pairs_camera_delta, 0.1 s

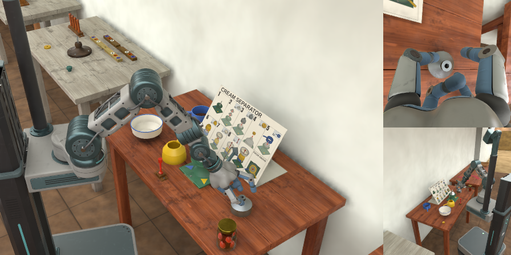R 176 244 1630, 57 68 46, -3 58 -82, 52, tips 0 -36 157, 52 0 157, 0 35 158, 23 0 98. Base. Camera 1216, 0 -82 -58

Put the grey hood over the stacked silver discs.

position x=+3 y=+6 z=+5 rotation rx=+0.0 ry=+0.0 rz=-0.1 index index_x=+0 index_y=+0 index_z=+0 middle middle_x=+0 middle_y=+0 middle_z=+0 ring ring_x=+0 ring_y=+0 ring_z=+1
